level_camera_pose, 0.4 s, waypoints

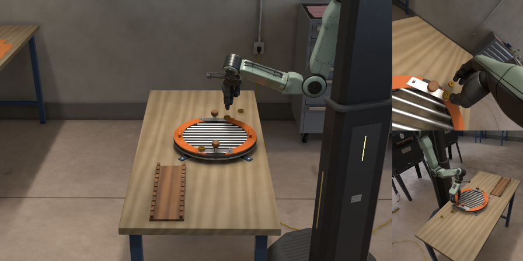R 139 1017 2272, -1 100 0, 12 0 99, 37, tips 19 28 148, 31 84 150, 8 85 149, -13 48 79. Base. Camera 1140, 0 45 89, 100 0 0
R535754818499600500512500599037t500500500i500500500m500500500r500500500 B500500500

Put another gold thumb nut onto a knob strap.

R537751825500600500481500598037
